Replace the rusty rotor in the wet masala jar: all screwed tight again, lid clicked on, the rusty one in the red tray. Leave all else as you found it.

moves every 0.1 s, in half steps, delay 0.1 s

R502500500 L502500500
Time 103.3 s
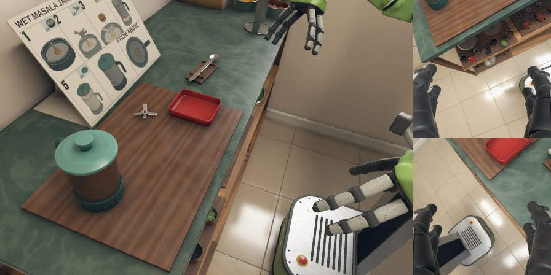C546 R566596441468582452447526580126t518426647i518574647m482574647r482426647e654568444 L564597315449582525570524567126t518574647i518426647m482426647r482574647e637569361

B504502500
B513507500
B526514500
R492502499 B538520500
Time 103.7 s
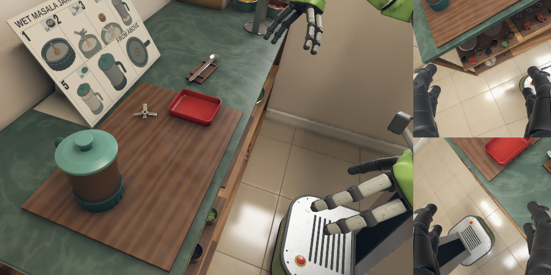C546 R564595441468582452446526580126t518426647i518574647m482574647r482426647e652568444 L563596315449582525570524567126t518574647i518426647m482426647r482574647e635569361

B547525500
B552528501
B553529501
B550526501
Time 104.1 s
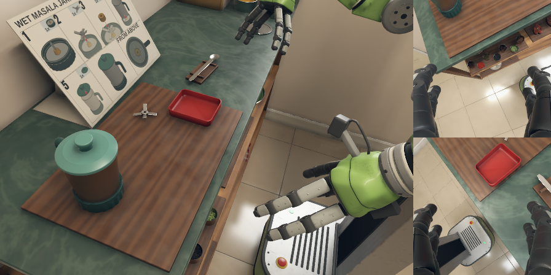C546 R541596438468582452447526580126t518426647i518574647m482574647r482426647e632568441 L539597312449583525570523567126t518574647i518426647m482426647r482574647e615569358

B542522500
B531516500
B518509500
hold
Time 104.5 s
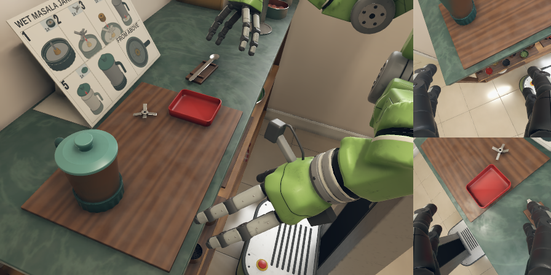C546 R522596435469582452447526580126t518426647i518574647m482574647r482426647e613568438 L520598309450583525570523567126t518574647i518426647m482426647r482574647e595569356

hold
hold
hold
hold
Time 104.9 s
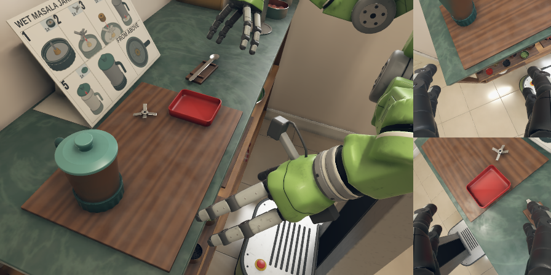C546 R524595436468582452446526580126t518426647i518574647m482574647r482426647e611568438 L522597310449582524570524567126t518574647i518426647m482426647r482574647e593569356

hold
hold
hold
hold
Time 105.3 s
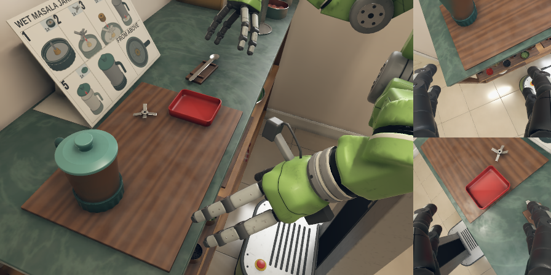C546 R522596435468582452446526580126t518426647i518574647m482574647r482426647e610568438 L520597309449583525570523567126t518574647i518426647m482426647r482574647e593569355

hold
R487494475491498507500t500505500i500495500m500495500r500505500 L454492483
R466490448481496514500 L400488469
R447484419474496521500 L379486461
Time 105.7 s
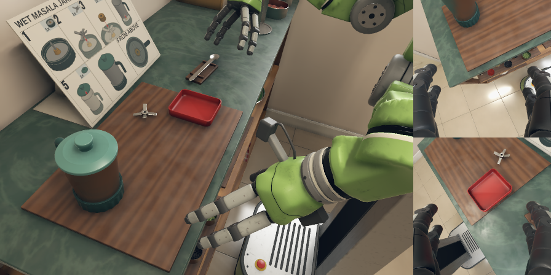C546 R521595433466579448445528579126t518429647i518571647m482571647r482429647e610568438 L515596308449582524570524567126t518574647i518426647m482426647r482574647e592569353

R437478404469498526500 L389488464498502500500
R432470397465500530500t500513503i500479504m500479504r500521504 L403482475491508505500
R432466399463502532500t500501500i500499500m500499500r500502500 L414476490481518508500
R435466407466506534500t500510502i500484503m500484503r500516503 L433470514461540512500
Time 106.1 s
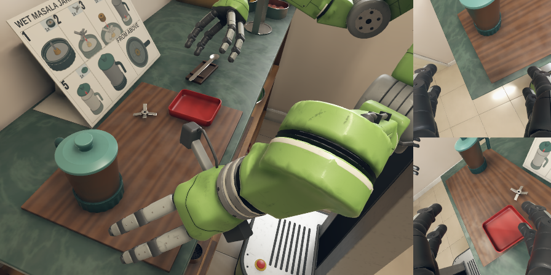C546 R507590412455559433438534571108t518437648i518561649m482561649r482439649e608571438 L493594301450583524573526563126t518574647i518426647m482426647r482574647e579570336

R440468414468510534500t500495498i500509497m500509497r500491497 L448466536443560516500
R443472420469512532500 L457464549431572516500
R447478425473516529500t500494498 L458462553427576514500
R450484433477520525500e503508494 L458462553427580510500e471512509
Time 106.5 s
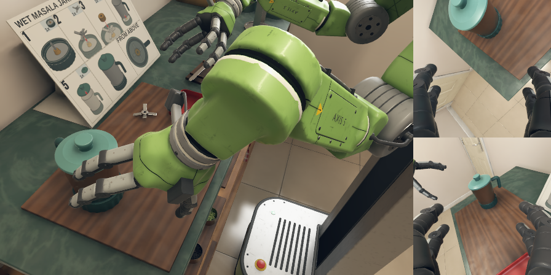C546 R494583395441533426435535567114t518435647i518564647m482564647r482436647e607574436 L481588308449585511586549512126t518574647i518426647m482426647r482574647e572570335

R455492437480522522500e503500494 L460464553428580506500e465510508
R463500442486524520500 L459466551430580500500
R470508447490528517500 L459470551433582494500
R476520452492530515500 L461484549442586482500
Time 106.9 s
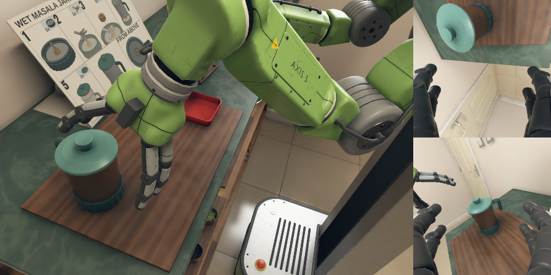C546 R484582382427516433441535573118t518433646i518567646m482567646r482433646e606575433 L472581318449586496571539441126t518574647i518426647m482426647r482574647e565572336

R483528458495530513500e502520486 L463498546450588471500e460486504
R494540462501530508500e504508485 L463508544460592464500e420466505
R502542464505530506500e502486486 L463512542467592459500e412464506
R511540471506526503500 L468510534478580466500
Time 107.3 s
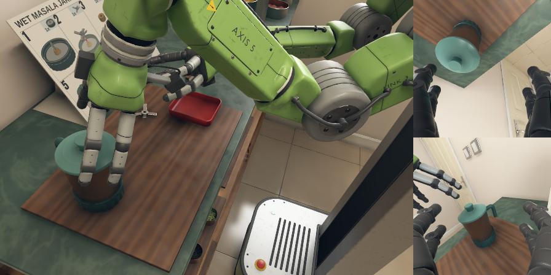C546 R480589374414509450455533583118t518433646i518567646m482567646r482433646e607577431 L464581327465593494521502402126t518574647i518426647m482426647r482574647e552567338

R515534476506520501500 L477512527487564473500
R520530480508516501500 L483510524491556477500e460462504
R526534481510518499500 L481506528493562477500e458448507
R536552482514524496500 L476510533495576472500e451434508
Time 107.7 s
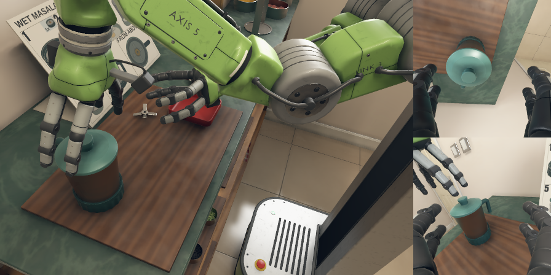C546 R482596369408510463467527590118t518433646i518567646m482567646r482433646e605566427 L459584333482598497474492404126t518574647i518426647m482426647r482574647e539560339

R548568482519528494500 L472512533497576474500e445436508
R560576483525528491500e494488464 L479510525500558480500e453454507
R567572488527526489500e505508471 L488506515501536488500e472474503
R572566494525524489500e512518479 Le490486501
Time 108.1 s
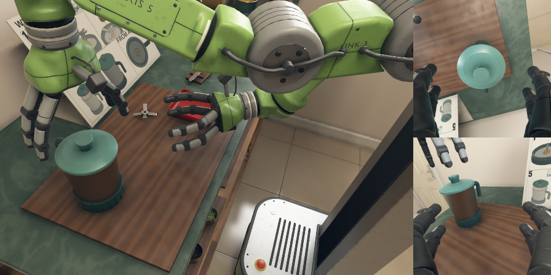C546 R492610366403519483485515598118t518433646i518567646m482567646r482433646e603558421 L454587338499600500432499426126t518574647i518426647m482426647r482574647e529548341

R566550497521518492500e512516481
R554540500517512492500e511518491 Le500500500
R536524502511508495500
R516510502
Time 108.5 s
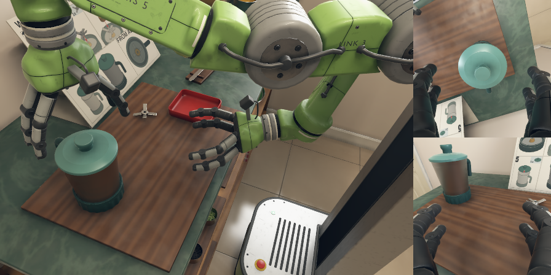C546 R504620365403526497497501600118t518433646i518567646m482567646r482433646e605561418 L454587339500600500429500429126t518574647i518426647m482426647r482574647e528546341

R504502502502502500500
hold
hold
hold
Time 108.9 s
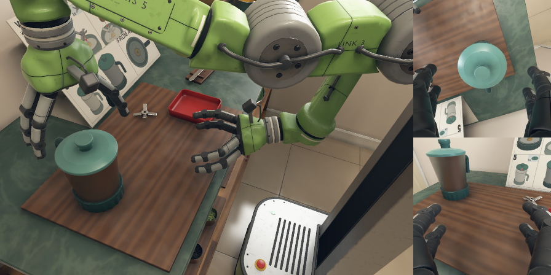C546 R505621366404526499499500600118t518433646i518567646m482567646r482433646e606562417 L454587339500600500430500429126t518574647i518426647m482426647r482574647e528546341

hold
R504496502 L506496501
R504496502 L506496501
L504496502
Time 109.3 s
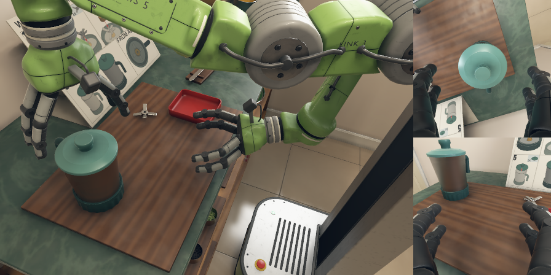C546 R505621366404526499498500600118t518433646i518567646m482567646r482433646e606562417 L454587339500600500430500429126t518574647i518426647m482426647r482574647e528546341

hold
hold
L504500502
L504508502
L502522504
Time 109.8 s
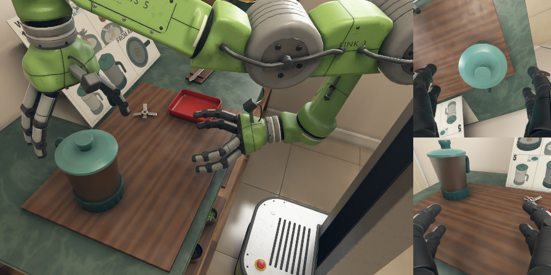C546 R505621366404526499498500600118t518433646i518567646m482567646r482433646e606562417 L454587339500600500430500429126t518574647i518426647m482426647r482574647e529546341

L498542504
L496560504
L496568504
L498566502
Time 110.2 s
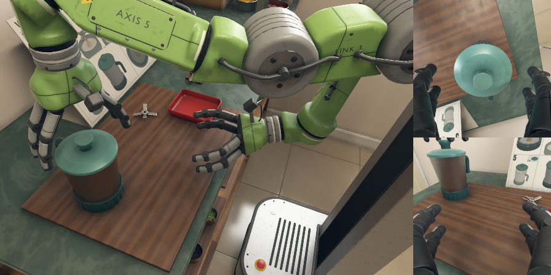C546 R505621366404526499498500600118t518433646i518567646m482567646r482433646e606562417 L453597339500600500430500429126t518574647i518426647m482426647r482574647e529550341

L502558502
L504550502
L504538502
L502524502
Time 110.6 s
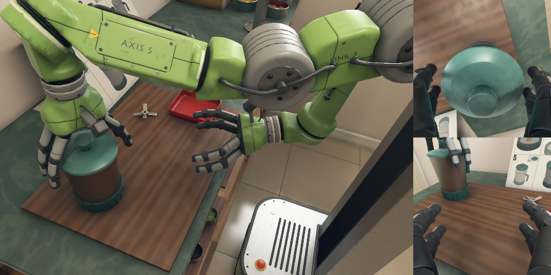C546 R505621366404526499498500600118t518433646i518567646m482567646r482433646e606562417 L453609340500600500430500429126t518574647i518426647m482426647r482574647e530556341

hold
L502502502
hold
hold
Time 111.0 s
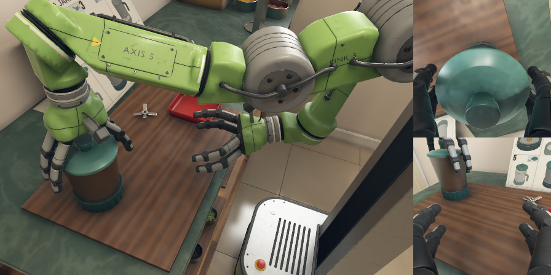C546 R505621366404526499498500600118t518433646i518567646m482567646r482433646e606562417 L453611340500600500430500429126t518574647i518426647m482426647r482574647e530557341

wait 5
Lt500494500i500506500m500506500r500494500
L502500502t500489500i500511500m500511500r500489500
Lt500488500i500512500m500512500r500488500
Lt500491500i500511500m500511500r500489500
Lt500493500i500511500m500511500r500489500
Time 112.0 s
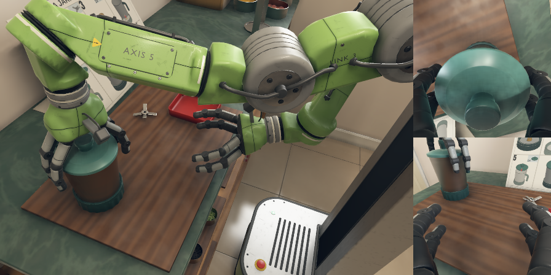C546 R505621366404526499498500600118t518433646i518567646m482567646r482433646e606562417 L453612340500600500430500429112t518564647i518436647m482436647r482564647e530557341

Lt500495500i500511500m500511500r500489500
Lt500495500i500510500m500510500r500490500
Lt500494500i500504500m500504500r500496500
Lt500495501i500513500m500513500r500486500
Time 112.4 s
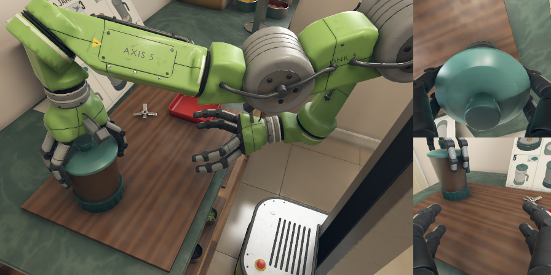C546 R505621366404526499498500600118t518433646i518567646m482567646r482433646e606562417 L453612340500600500430500429093t518557647i518447647m482447647r482553647e530557341

Lt500473499i500545492m500545492r500455492
Lt500453492i500569474m500569474r500432475
Lt500447487i500574466m500574466r500427467
L502490500t500451488
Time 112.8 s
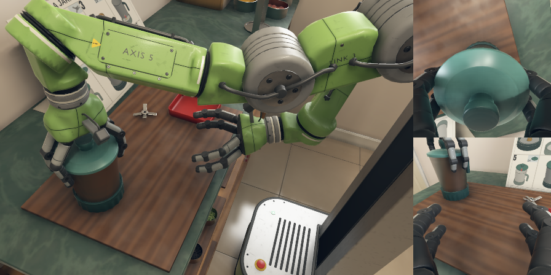C546 R505621366404526499498500600118t518433646i518567646m482567646r482433646e606562417 L453612340500600500430500429087t519551647i518449647m482449647r482550646e530557341

L504482500t499452489i500575466m500574466
L502468502t499455490i500573469m500572469r500431470
L502458504500502502500t499460493i500568475m500567475r500436476
L509450509500510500500t499466496i500561481m500561481r500443482
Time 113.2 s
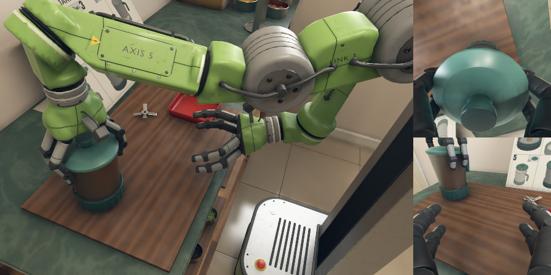C546 R505621366404526499498500600118t518433646i518567646m482567646r482433646e606562417 L453609340500600500430500429086t519550646i518448646m482448646r482549646e530556341

L518456518500522500500t499472498i500554487m500554487r500449487
L536468536500544500500t499475499i500550489m500549489r500454490
L554482552500566500500t499477500i500547491m500547491r500456492
L568490565500582500500r500456491
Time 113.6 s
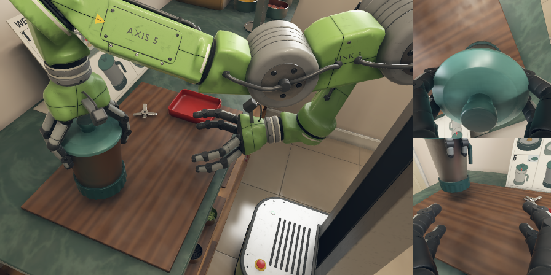C546 R505621366404526499498500600118t518433646i518567646m482567646r482433646e606562417 L456602343500600500419500441087t519551646i518448646m482448646r482549646e532555343

L572494570500590500500t499470498i500555486m500555486r500449487
L575496572500592498500t499463495i500563480m500563480r500440481
L572498568500590498500t499459493i500567476m500566476r500436477e553514520
Re500504502 L559504558500574498500t499459493i500568475m500567475r500435476e546504515
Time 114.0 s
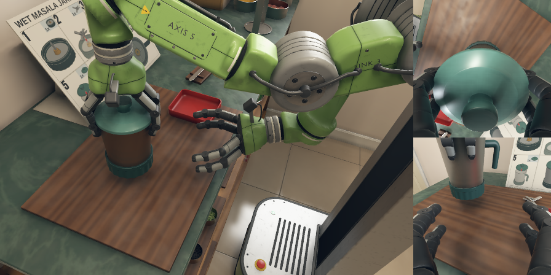C546 R505621366404526499498500600118t518433646i518567646m482567646r482433646e606562417 L470601357499600500400499498086t519551647i518449646m482449647r482550646e544561348

L543510543500554500500e535502510
L525516523500530500500t499460494i501565477m501565477r501437477
L511520509502512498500t499462495i501563479m501563479r501439479
L504522504t499464495i501561481m501561481r501441481
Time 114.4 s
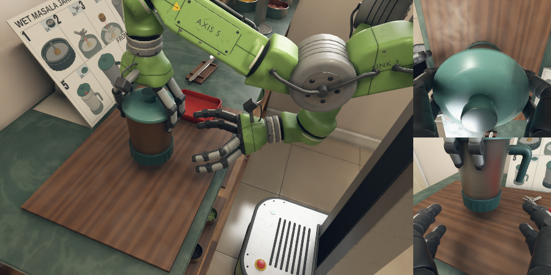C546 R505621366404526499499500600118t518433646i518567646m482567646r482433646e606562417 L479604366499600500407499538086t519551646i518449646m482449647r482549646e552563350

R498500500 L502522502500500500500t499466496i501559483m501559483r501444483
R480510502 L504520502t499467497i501558484m501557484r501445484
R460520503 L504520502t499468497i501557485m501556485r501446485
R436532503 L504514502
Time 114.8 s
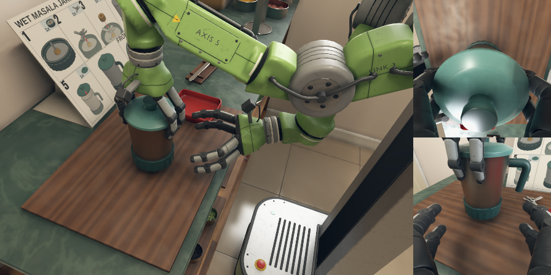C546 R503622366404526499499500600118t518433646i518567646m482567646r482433646e605563417 L479609366500600500408500539086t519551646i518448646m482449647r482549646e552565350

R422540503 L502508500t499469497i501556485m501556485r501446485
R424536501 Lt499468497i501556485m501556485r501446485
R436526501e447512474 Li501557484m501557484r501445484e498498500
R458514501 Li501558484m501557484r501445484
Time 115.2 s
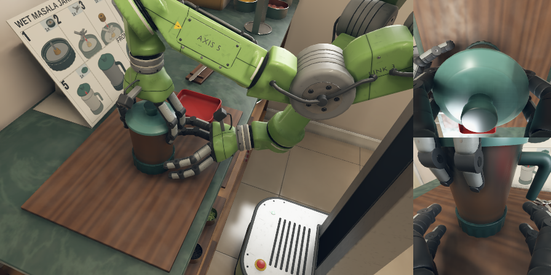C546 R489629366403526499499500600118t518433646i518567646m482567646r482433646e593565409 L479612366500600500408500539086t519551646i518448646m482449647r482549646e552566350

R478506502
R492498501
hold
hold
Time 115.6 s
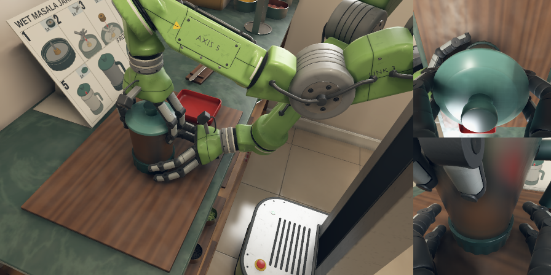C546 R482631366403526499499500600118t518433646i518567646m482567646r482433646e588566407 L479612366500600500408500539086t519551646i518448646m482449647r482549646e552566350

hold
Rm500485501r500515501
Rm500471503r500529503
Rm500471503r500529503
Rm500475501r500525501 Lt499467497i501558484m501557484r501445484
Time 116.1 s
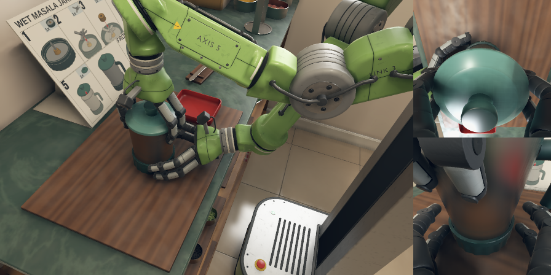C546 R482631366404526499498500600118t518433646i518567646m482555648r482444648e588566407 L479612366500600500408500539086t519551646i518448646m482449647r482549646e552566350

Rm500471499r500529499 Li501558484m501557484r501445484
Li501558484m501557484r501445484
Li501558484m501558484r501444484
Li501558483m501558483r501444483
Lt499466496i501559483m501558483r501444483
Li501559483m501558483r501443483
Li501559483m501558483r501444483
Li501559483m501558483r501444483
L502498502500498500500i502559483m502558483r502444483
L502498502500488500500i502558483m502558483r502444483
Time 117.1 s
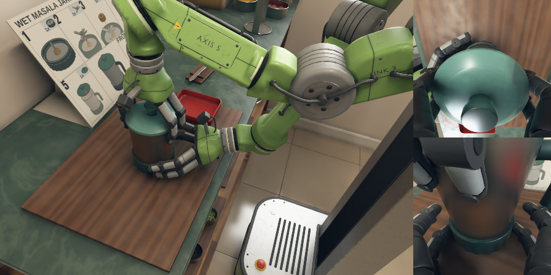C546 R482631366404526499499500600118t518433647i518567646m482552649r482446648e588566407 L479612366500600500408500539086t519551646i518449646m482449647r482549646e552566350

L504498502500474502500i502558483m502558483r502444483
L504500502500454502500i502558483m502558483r502444483
L504502502500434500500i502558483m502558483r502444483
L502504502500408500500i502558484m502558484r502444484
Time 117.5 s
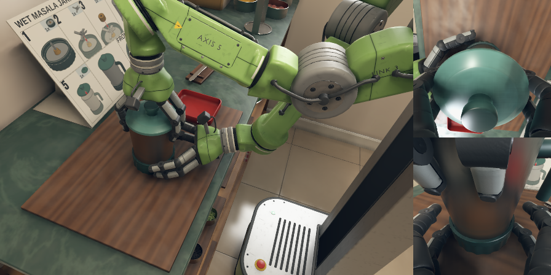C546 R482631366404526498498500600118t518433647i518567646m482552649r482446648e588566407 L479612366500600500401500517086t519551646i518449646m482449646r482549646e553565349

L504508502500392500500i502558484m502558484r502444484
L504510502500394500500t499467497i502558484m502558484r502444484
L506510501500410500500i502558484m502558484r502444484
L506510501498446500500i502558484m502558484r502444484
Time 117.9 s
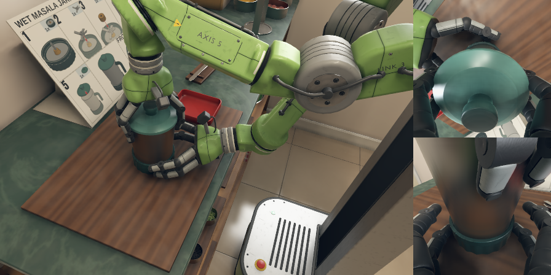C546 R482631366404526498498500600118t518433647i518567646m482553649r482446648e588566407 L478612366500600501414500449086t519551646i518449646m482449646r482549646e553562349

Li502559483m502558483r502444483
Lt499466496i502559483m502558483r502444483
L506510501498500500500i502559483m502558483r502444483
Li502558483m502558483r502444483
Rm500478500r500521500 L506510501498494500500i502558483m502558483r502444483
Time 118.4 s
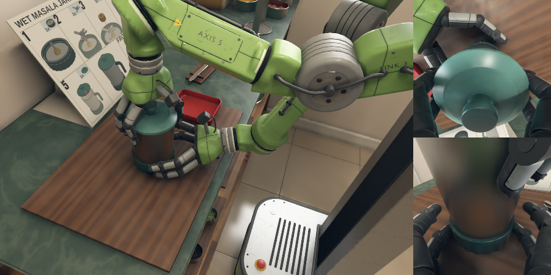C546 R482631366404526498498500600118t518433647i518567646m482553649r482446648e588566407 L478612366500600501424500435086t519551646i518449646m482449646r482549646e553561349

Rm500493501r500507501 L506510503498468500500i502558484m502558484r502444484
R502496502m500501500r500499500 L506510503498436500500i502558484m502558484r502444484
R512492503t500498500i500502500m500501500r500499500 L506510503498406498500t499467497i502558484m502558484r502444484e504500502
R526488501t500497500i500503500m500501500r500498500 L506510501498388498500i502558484m502558484r502444484e504502500
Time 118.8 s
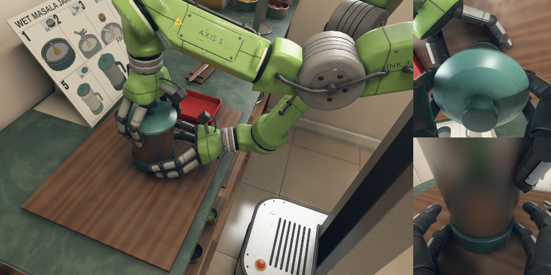C546 R482631366404526499498500600118t518433647i518567646m482554649r482445648e588566407 L478612366499600501447501415086t519551646i518449646m482449646r482549646e553561349

R551480502t500496500i500504500m500502500r500498500e545502525 L506510501498380498500i502558484m502558484r502444484e504496500
R569472502t500498500m500506500r500494500 L506510501498378500500i502558483m502558483r502444483e506488499
R581470505t500501500i500499500m500509499r500492499 L506510503498378498500t499466496i502559483m502559483r502444483
R577468503t500503500i500497500m500509498r500492498 L504510504498380498500i502559483m502558483r502444483
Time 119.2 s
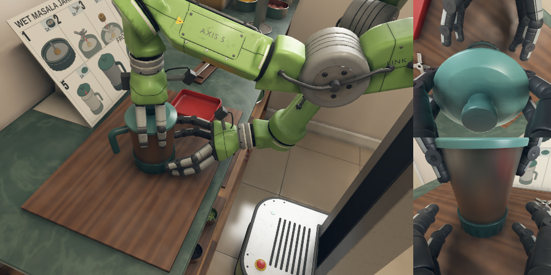C546 R493627366404527498498500600126t518429646i518571646m482558649r482441648e596566411 L479612366499600501528501404086t519551646i518449646m482449646r482549646e554559349

R561478503i500496500m500507498r500494498 L502510502500380498500i502558483m502558483r502444483
R538486502r500496499 L502510500500378498500i502558483m502558483r502444483
R518494500t500501500 L502510500500378496500i502558484m502558484r502444484
L502510500500380496500t499467497i502558484m502558484r502444484
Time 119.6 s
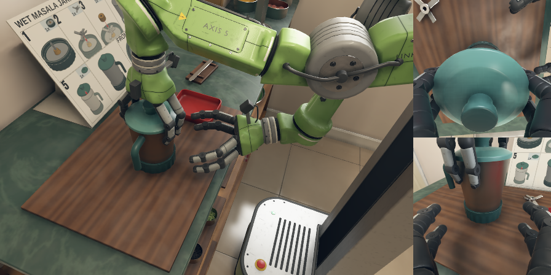C546 R504623367404526498498500600119t518432647i518567646m482566647r482434647e606565418 L479612366498600500591502459086t519551646i518449646m482449646r482549646e555555349

Rm500501500 L502510500502380498500i502558484m502557484r502445484
L502510498502380498500i502558484m502557484r502445484e498494500
L504510498502378498500i502558484m502558484r502444484e498492500
L504510498502378498500i502558484m502558484r502444484
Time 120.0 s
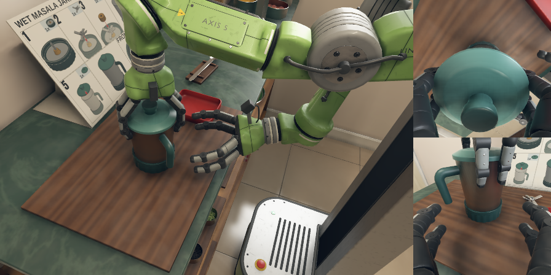C546 R504623367404526499499500600118t518433646i518567646m482567647r482433647e606565418 L479611366499600500591501541086t519551646i518449646m482449646r482549646e555552349

L504510498502380498500i502558484m502558484r502444484
L506510497504382498500t499466496i502558483m502558483r502444483
L506510497504394500500i503559483m503558483r503444483
L506508497502412500500i503559483m503558483r503444483
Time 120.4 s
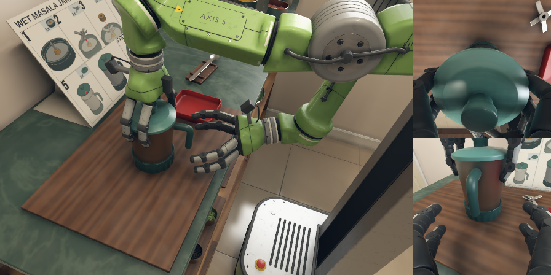C546 R504623367404526499499500600118t518433646i518567646m482567647r482433647e606565418 L478611366499600500529501596086t519551646i518448646m482449646r482549646e554548349

L506496497502448500500i503558483m503558483r503444483
L506486497502486500500i503558484m503558484r503444484e502502498
L504484500502532500500t499467497i503558484m503558484r503444484e502510498
Re498494498 L502484502502568502500i503558484m503558484r503444484e498514500
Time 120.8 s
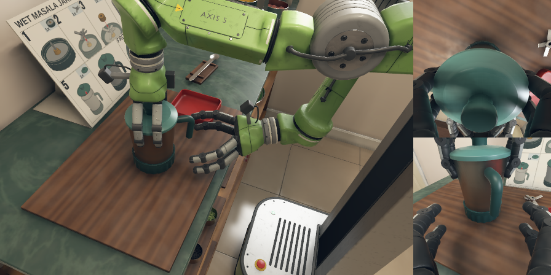C546 R504623366404526499498500600118t518433646i518567646m482567647r482433647e606566418 L479611366500600500501500600086t519551646i518448646m482449647r482549646e554546349

L502490502500600500500i503558483m503558483r503444483
L502494502500618500500i503558483m503558483r503444483
L502496502500624500500i503559483m503558483r503444483
L502494502500624502500i503558483m503558483r503444483
